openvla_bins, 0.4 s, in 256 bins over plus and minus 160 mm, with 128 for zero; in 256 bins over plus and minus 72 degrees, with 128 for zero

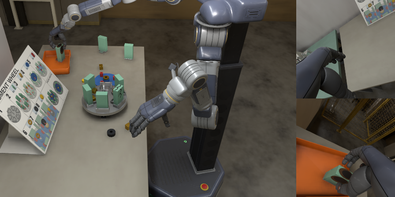R -503 -294 1703, -3 77 64, -98 -16 14, 47, tips 15 16 125, 23 77 125, 6 78 126, -10 41 65, -21 40 59. L 7 93 998, -4 76 64, 98 -11 19, 96, tips 15 12 123, 21 -106 124, 4 -106 125, -13 -107 122, -28 -104 102. Base. Camera 987, 4 -76 -64

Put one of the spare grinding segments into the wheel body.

162 95 123 129 109 113 124 128 128 128 128 128 128 128 128 128 128 127 129 128 128 128 128 128 128 128 128 128 255 128 128 128 128 128 128 128 128 128 128 128 128 128 128 128 128 128 128
